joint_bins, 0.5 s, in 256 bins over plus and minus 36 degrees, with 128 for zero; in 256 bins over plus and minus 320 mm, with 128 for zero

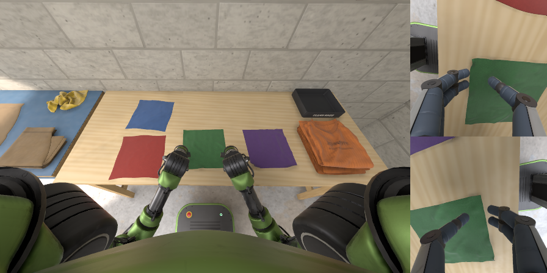R joints -30 -20 140 -25 -80 -149, 368 -117 80, 11 0 -99, -99 9 -11, 33, tips 0 -25 146, 12 24 147, -12 24 147. L joints -31 -19 139 -25 -81 -149, 370 108 80, 10 0 -99, 99 8 10, 32, tips 0 25 146, 12 -24 147, -12 -24 146. Torso joints 580. Base. Head 0 58. Camera 99 0 772, 53 0 -85, 0 -100 0

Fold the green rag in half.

156 191 73 154 116 98 77 128 127 128 128 129 128 128 128 128 162 187 76 155 116 95 77 128 129 128 128 128 128 128 127 128 128 128 128 128 128 128
